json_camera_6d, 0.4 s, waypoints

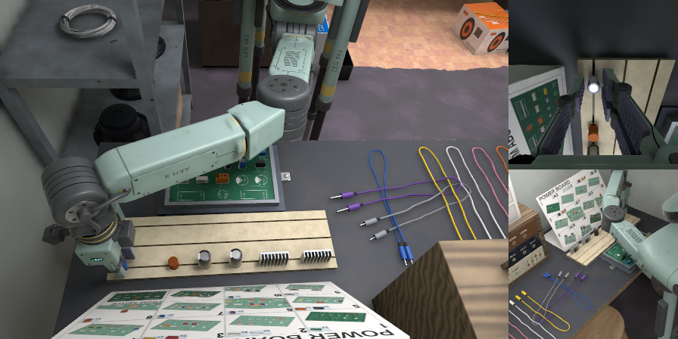R -250 173 661, -6 59 81, -8 -81 58, 23. Base. Camera 694, 6 -59 -81
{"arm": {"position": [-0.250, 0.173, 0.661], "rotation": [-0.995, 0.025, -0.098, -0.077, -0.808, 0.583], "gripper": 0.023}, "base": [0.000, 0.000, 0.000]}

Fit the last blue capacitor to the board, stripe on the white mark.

{"arm": {"position": [-0.250, 0.173, 0.661], "rotation": [-0.995, 0.025, -0.098, -0.077, -0.808, 0.584], "gripper": 0.000}, "base": [0.000, 0.000, 0.000]}
